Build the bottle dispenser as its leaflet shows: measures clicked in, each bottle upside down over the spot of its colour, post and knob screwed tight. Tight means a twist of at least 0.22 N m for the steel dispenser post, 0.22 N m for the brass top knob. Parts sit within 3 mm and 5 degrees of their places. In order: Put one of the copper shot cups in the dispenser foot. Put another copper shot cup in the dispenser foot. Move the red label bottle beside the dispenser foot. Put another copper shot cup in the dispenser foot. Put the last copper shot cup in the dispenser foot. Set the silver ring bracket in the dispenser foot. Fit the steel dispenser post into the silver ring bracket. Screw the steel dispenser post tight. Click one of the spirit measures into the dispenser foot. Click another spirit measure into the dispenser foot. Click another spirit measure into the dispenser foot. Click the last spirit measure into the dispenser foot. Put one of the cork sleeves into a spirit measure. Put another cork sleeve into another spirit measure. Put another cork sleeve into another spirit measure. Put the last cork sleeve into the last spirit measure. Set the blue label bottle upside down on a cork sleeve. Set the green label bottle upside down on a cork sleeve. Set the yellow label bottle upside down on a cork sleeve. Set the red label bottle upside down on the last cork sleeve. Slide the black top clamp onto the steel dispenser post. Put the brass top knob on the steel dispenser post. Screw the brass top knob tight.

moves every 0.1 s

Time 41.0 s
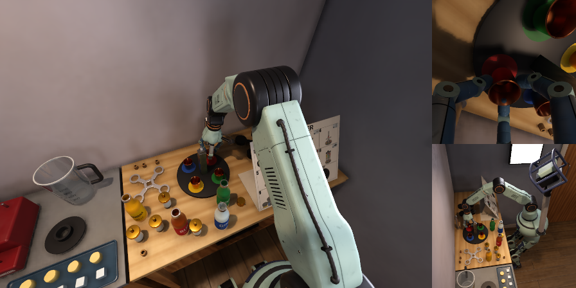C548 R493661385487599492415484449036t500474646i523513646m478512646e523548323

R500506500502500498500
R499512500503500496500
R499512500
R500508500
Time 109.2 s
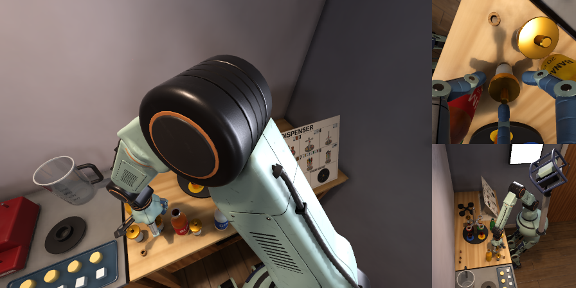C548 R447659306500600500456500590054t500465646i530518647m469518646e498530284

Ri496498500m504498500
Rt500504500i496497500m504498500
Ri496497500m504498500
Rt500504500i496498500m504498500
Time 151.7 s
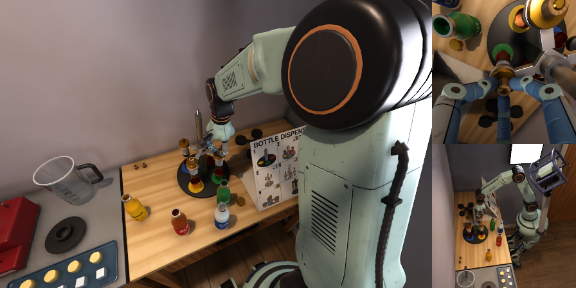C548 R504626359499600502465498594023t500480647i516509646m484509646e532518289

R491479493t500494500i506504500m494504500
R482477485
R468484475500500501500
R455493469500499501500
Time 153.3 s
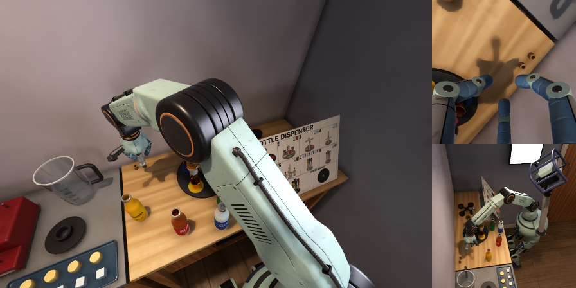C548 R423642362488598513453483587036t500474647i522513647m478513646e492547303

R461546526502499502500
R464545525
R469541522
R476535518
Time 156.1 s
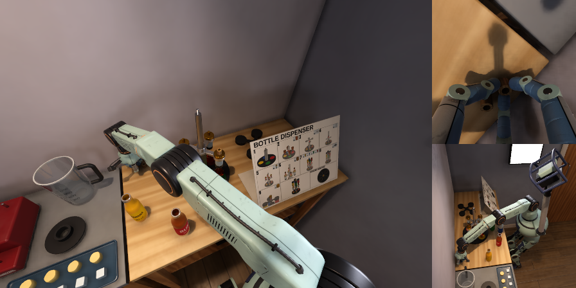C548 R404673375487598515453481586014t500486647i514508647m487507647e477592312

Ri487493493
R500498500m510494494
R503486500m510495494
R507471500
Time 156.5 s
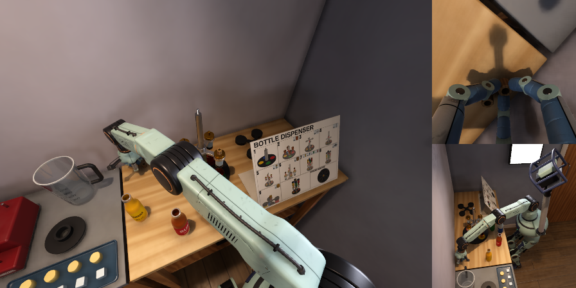C548 R405669375487598515453481586013t500487646i514508647m487507646e477589311

R518455502
R529448502i487492493m511495494
R538446501t500509495i487492492m512494493
R542450501t500510495i485491491m513493493
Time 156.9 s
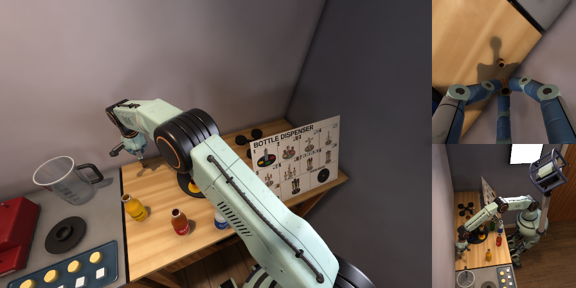C548 R418648376486598515453480586013t500487646i514507646m488507646e486564310

R544451500t500512494i483491490m515493492
R545451500i484491490
R546453499
R548456498i484490490
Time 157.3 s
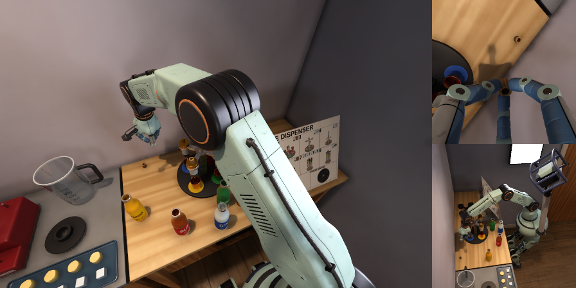C548 R437627375486598515453480586012t500487646i513508646m488507646e500542305

R552462498
R556471499
R557485499
R554498499
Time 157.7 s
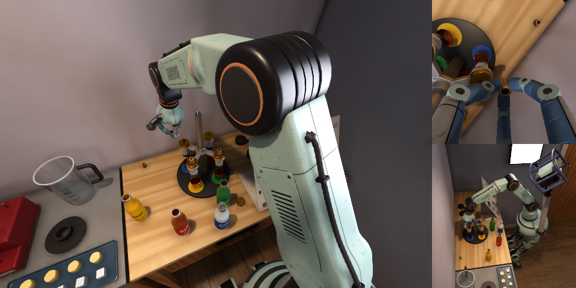C548 R461617374486598515453480586012t500487646i513507646m488507646e516528299

R535506499
R516508500
hold
R500502501
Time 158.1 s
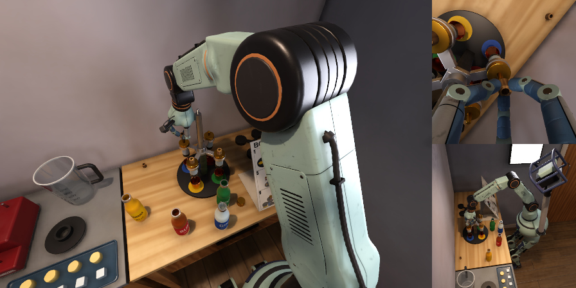C548 R468620374486598515453481586012t500487646i513507646m488507646e520526297

hold
hold
R500502500496500497500
R501504500493500496500
R500505500494500497500
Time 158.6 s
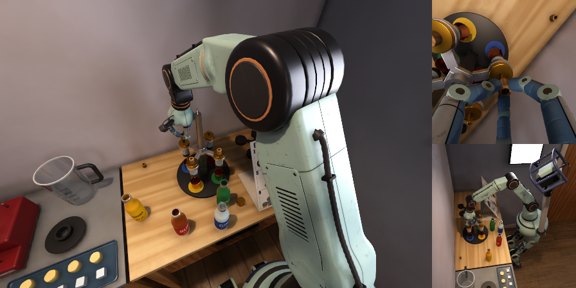C547 R468621374490599509452487587012t500487646i513507646m488507646e518528300

R500503500
R500503499
R500503500
R500502500
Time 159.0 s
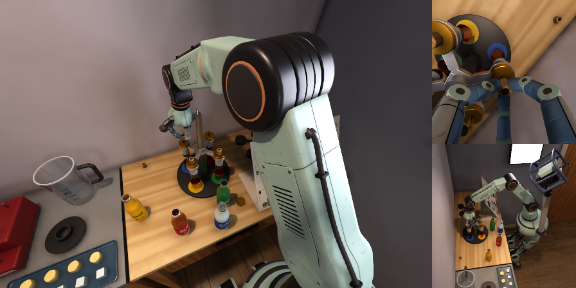C547 R468622374491599507452489587012t500487646i513507646m488507646e518529301

hold
hold
R500505500
R500511500
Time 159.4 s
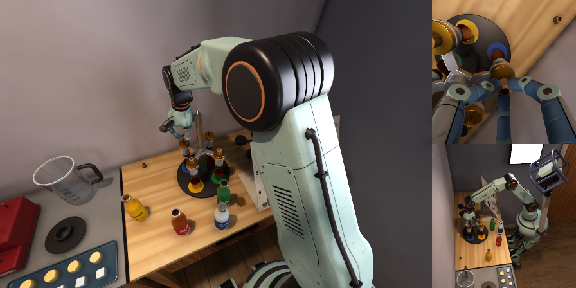C547 R468623374491599507452489587012t500487646i513507646m488507646e517529301

R500511500
R500508500
hold
R501502500
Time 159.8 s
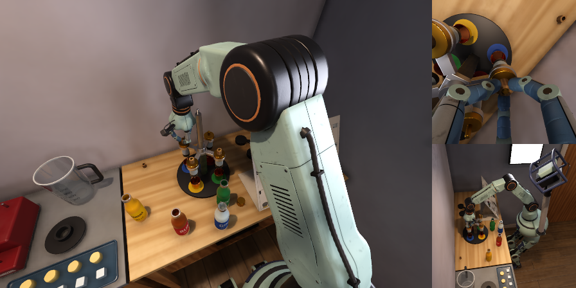C548 R468626374491599507452489587012t500487646i513507646m488507646e517530302

hold
hold
R500500500t500509496i487493493m511495494
Rt500503499i496497498m504498498
R500499500t500499500i501500500m499500500
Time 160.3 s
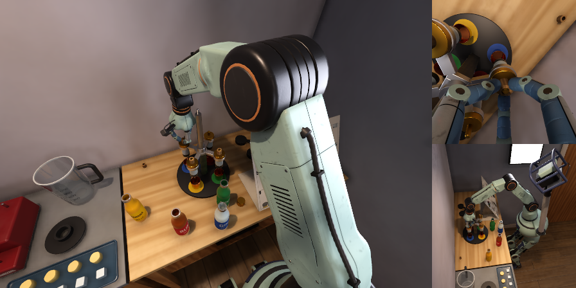C548 R468626374491599507452489587013t500486646i514508646m488507646e517530302

R500498500t500497500i503501500m497502500
R499496500t500495500i504502500m496502500
R497493501t500488500i509505500m491506500
R489491502t500491500i506505500m492504500
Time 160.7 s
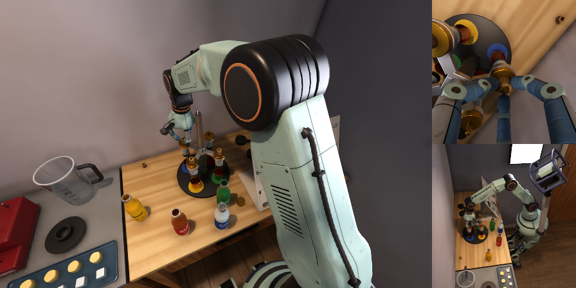C548 R468625374491599507452489587024t500480646i519510647m483510646e517530302

R478491502i504503500
R460499503500501500500
R445509505
R442524503501502500500
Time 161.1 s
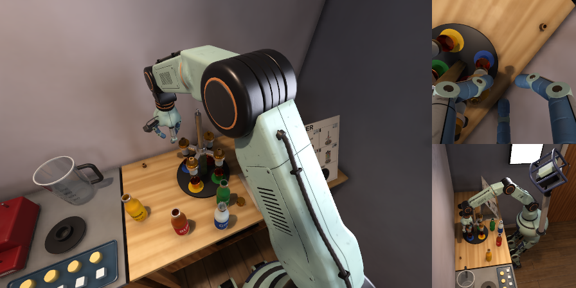C547 R452624375491599507453489588035t500475646i523513647m478512646e508537305

R445535501
R449541500501502500500
R452544501501503501500
R453547502501503501500
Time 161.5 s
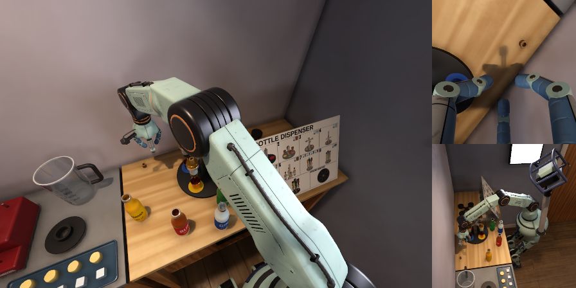C548 R429641376492599508456489589036t500475646i523513647m477513646e493555311

R456548504501502501500
R465549504
R475548503
R487536502
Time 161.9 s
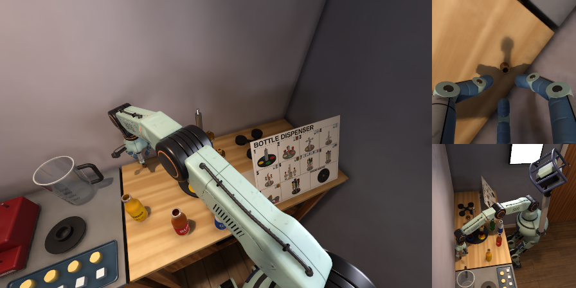C548 R414661377492599509458489590036t500475646i523513647m477513646e482581314

R495523501
R499511501
hold
hold
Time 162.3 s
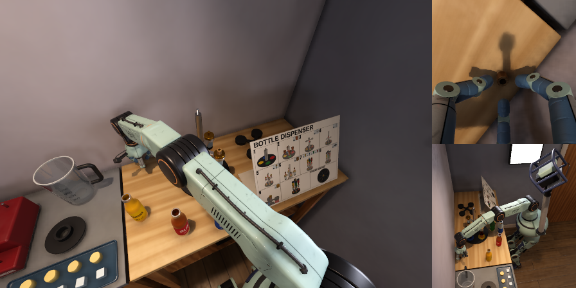C548 R413667378491599509458488590036t500475646i523513647m477513646e480586314

hold
R500508500
R500515500
R500516500
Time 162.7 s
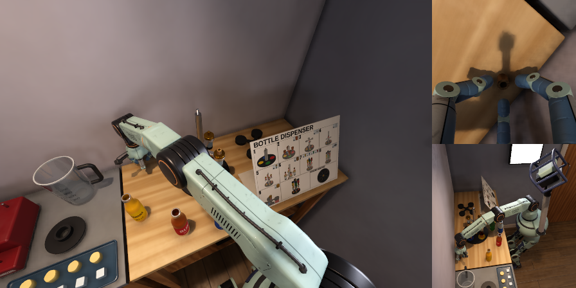C548 R413671378491599509458488590036t500475646i523513647m477513646e480588315

R500512500
R500507500
hold
hold
Rt500504500i496498500m503499500
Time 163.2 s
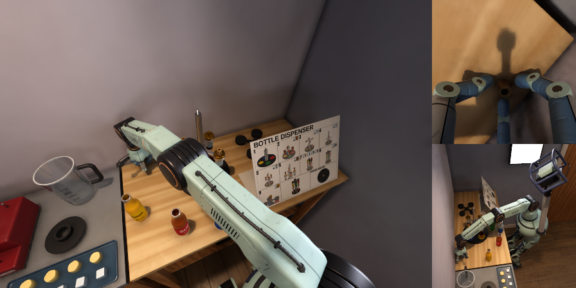C548 R413674378491599509458488590036t500475646i523513647m477513646e480590315

hold
Rt500504500i496498500
Rt500504500i496498500m503498500
Rt500504500i496498500m503498500
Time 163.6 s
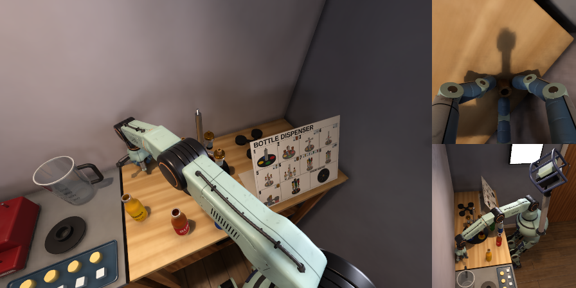C548 R413674378491599509458488590027t500479646i518511647m480511646e480589315

Rt500504500i496498500
Rt500504500i496497500m503498500
Rt500504500i496497500m503498500
Rt500504501i496497500m503498501
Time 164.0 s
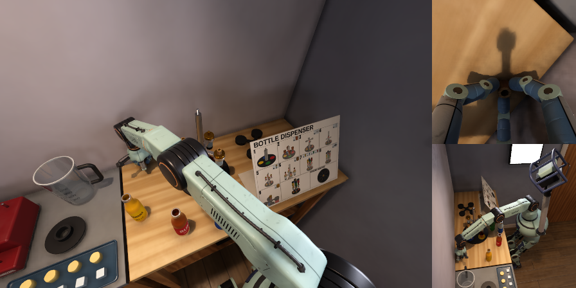C548 R413674378491599509458488590018t500484646i514508647m484509646e480589315

Rt500504500i495497499m503498500
Rt500502498i495498497m503498498
Rt500507496i490494494m509495495
Rt500512493i484491490m515492491
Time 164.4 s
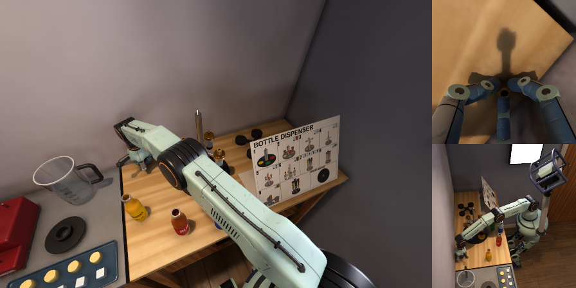C548 R413674378491599509458488590015t500486646i512507646m485508646e480589315

Rm516492491
R500499500m515492492
R502493501
R505484501
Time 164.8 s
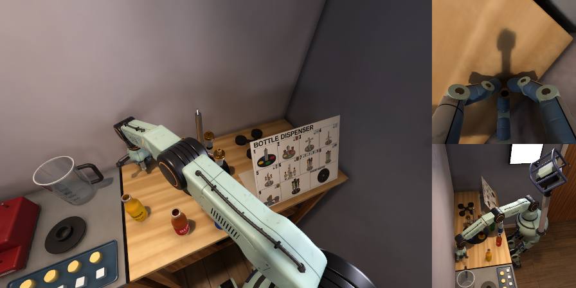C548 R413673378491599509458488590013t500487646i512507646m486508645e480588315

R512467503500499500500m514493492
R520452504500497500500
R526443505500493500500
R528441505500490499500
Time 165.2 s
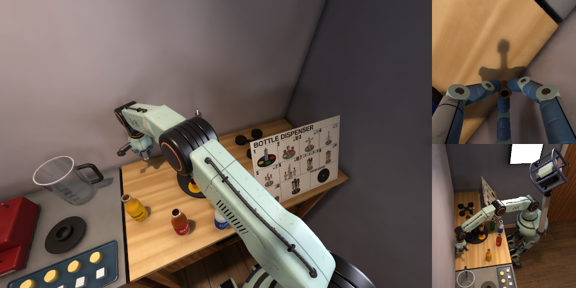C548 R421654379490599509453487587013t500487646i512507646m486508645e486570314

R528440505500489499500
R528441505499488499500
R530443505499488499500
R532443506499488499500
